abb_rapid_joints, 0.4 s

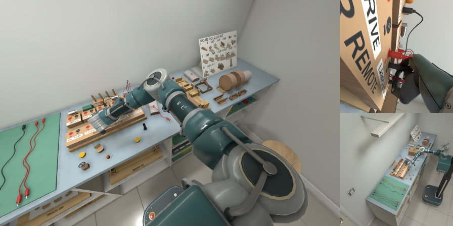R joints 84 10 -117 77 33 -101 61, 626 -122 872, -1 -85 -52, 100 -5 7, 0, tips 16 35 106, 18 56 110, 7 45 63, -10 43 56, -22 42 51. Torso joints 682. Base. Head -36 52. Camera 115 -45 1397, 50 -36 -79, -58 -81 0
MoveAbsJ [83.7,10.4,-117.3,76.7,33.4,-101.4,61.5], vmax, fine, tool0;
g_MoveTo 0.4;
Set_thumb [15.7,35.0,106.3];
Set_index [18.4,55.9,110.0];
Set_middle [6.7,44.9,63.0];
Set_ring [-10.0,43.0,56.3];
Set_little [-21.9,41.7,50.7];
Set_torso [682.0];
Set_base [0.0,0.0,0.0];
Set_head [-35.6,51.6];

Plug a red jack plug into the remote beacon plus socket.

MoveAbsJ [82.9,10.1,-117.6,76.4,33.2,-101.4,61.8], vmax, fine, tool0;
g_MoveTo 0.0;
Set_thumb [20.7,59.0,90.2];
Set_index [24.8,30.9,89.0];
Set_middle [6.7,44.6,63.0];
Set_ring [-10.2,43.6,56.5];
Set_little [-21.6,41.7,50.5];
Set_head [-35.6,51.7];
